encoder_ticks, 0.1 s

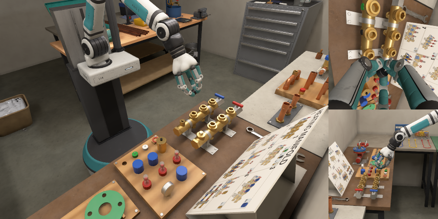R joints -12 20 99 1 30 51, 710 139 172, 51 11 -85, 68 -66 32, 17, tips 0 -9 146, 7 1 145, 7 11 145, -15 23 147, -20 -5 146. Torso joints 585. Base. Camera 1156 -353 585, -64 47 -61, 62 78 -5
1913,2277,3170,2055,2384,2631,17,0,-9,146,7,1,145,7,11,145,-15,23,147,-20,-5,146,585,0,0,2048

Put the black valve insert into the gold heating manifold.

1904,2276,3180,2054,2354,2737,1,-1,-3,143,-2,1,140,2,8,142,-8,8,141,-10,1,140,585,0,0,2048
